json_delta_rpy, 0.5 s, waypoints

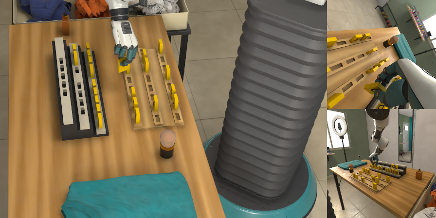R 339 -470 124, 22 -12 -97, 48 88 0, 6, tips 15 35 124, 24 57 126, 7 57 126, -10 42 56, -22 42 51. Base. Camera 1541 267 1322, -64 -30 -71, -48 87 6

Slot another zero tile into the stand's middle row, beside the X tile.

{"arm": {"position": {"x": 17.4, "y": -41.6, "z": 16.2}, "rotation": {"roll": 0.1, "pitch": 0.0, "yaw": -29.9}, "grip": 0.00, "thumb": {"thumb_x": 1.8, "thumb_y": 12.6, "thumb_z": -4.1}, "index": {"index_x": -1.5, "index_y": -6.5, "index_z": -2.2}, "middle": {"middle_x": -1.2, "middle_y": -6.2, "middle_z": -2.8}, "ring": {"ring_x": -0.9, "ring_y": 0.7, "ring_z": -0.6}, "little": {"little_x": 0.4, "little_y": 0.0, "little_z": -0.1}}, "base": {"forward": 0.1, "left": 0.1, "turn_left": 0.0}}
